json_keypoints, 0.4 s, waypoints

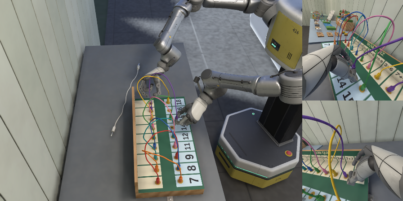R 820 -58 109, 24 67 -70, 94 -34 0, 11, tips 17 32 122, 18 70 123, 7 47 80, -11 43 71. L 766 119 103, 59 -38 -71, -54 -84 0, 2, tips 18 -37 122, 19 -63 124, 7 -48 70, -11 -46 62. Base. Camera 1182 850 1056, -26 -66 -71, -93 37 0
{"right": {"points": [790.9, -138.3, 194.0, 805.4, -53.1, 109.4, 834.2, -63.5, 109.3], "thumb": [16.6, 31.8, 121.7], "index": [18.1, 70.5, 123.3], "middle": [6.9, 46.8, 79.7], "ring": [-10.6, 43.4, 71.2]}, "left": {"points": [694.8, 165.3, 187.8, 760.1, 110.1, 102.9, 772.0, 128.4, 102.9], "thumb": [17.5, -37.4, 121.8], "index": [18.9, -62.6, 124.1], "middle": [7.1, -48.1, 70.2], "ring": [-11.1, -46.2, 62.0]}, "base": [0.0, 0.0, 0.000]}

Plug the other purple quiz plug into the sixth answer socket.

{"right": {"points": [790.8, -138.4, 194.0, 805.4, -53.2, 109.4, 834.1, -63.6, 109.3], "thumb": [16.5, 32.6, 121.8], "index": [18.1, 69.7, 123.6], "middle": [6.8, 47.1, 79.1], "ring": [-10.6, 43.5, 70.7]}, "left": {"points": [704.0, 162.5, 185.1, 768.5, 108.7, 98.9, 779.4, 125.4, 98.9], "thumb": [19.6, -42.2, 120.1], "index": [19.7, -57.8, 122.0], "middle": [7.1, -48.1, 69.2], "ring": [-11.0, -46.2, 61.4]}, "base": [0.1, -0.1, 0.000]}
